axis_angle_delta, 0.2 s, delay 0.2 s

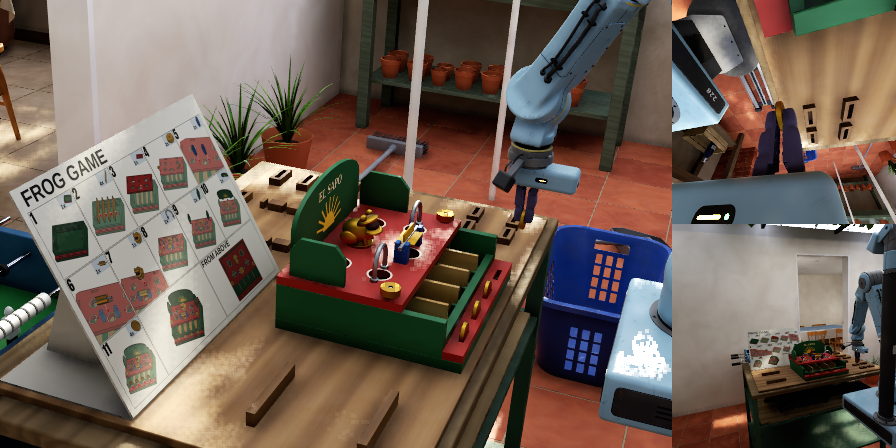R 362 -27 97, 0 -1 -100, 100 -1 0, 5. Camera 147 1438 730, 31 -85 -42, -93 -36 5

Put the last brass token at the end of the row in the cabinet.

position: 0.5 9.6 -0.5; rotation: 0.96 -0.27 0.10 0.7; gripper: 0.0
